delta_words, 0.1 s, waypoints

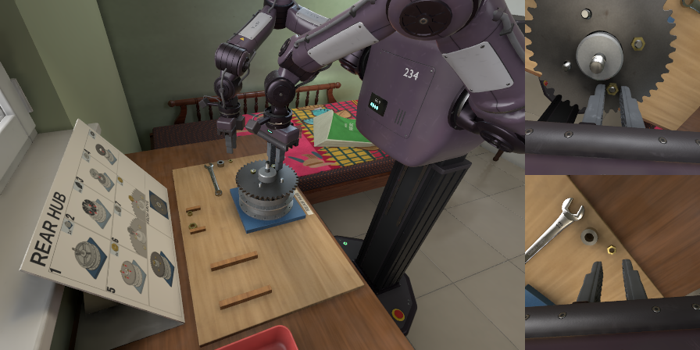R -93 479 766, 0 100 0, 24 0 97, 24. L 45 421 596, 1 100 0, -67 0 75, 18. Base. Camera 552, 1 61 79, 100 -2 0

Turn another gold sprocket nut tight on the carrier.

R away 1 L left 2 ccw 39 B501500500
